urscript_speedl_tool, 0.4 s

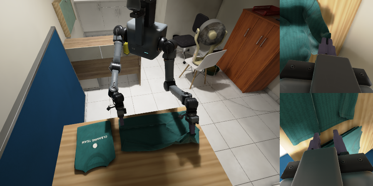R -135 960 540, 9 87 -49, 17 -50 -85, 36. L 374 880 425, 12 79 -60, 15 -61 -78, 3. Base. Camera 1838, 1 75 67, 100 -1 0

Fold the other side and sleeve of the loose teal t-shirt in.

speedl(in_tool([0.000, 0.000, 0.000, 0.00, 0.00, 0.00]), a=5) # right
rq_move(159) # right
speedl(in_tool([-0.001, -0.094, -0.063, 0.11, 0.00, 0.01]), a=5) # left
rq_move(244) # left
set_base([0.000, 0.000, 0.000])
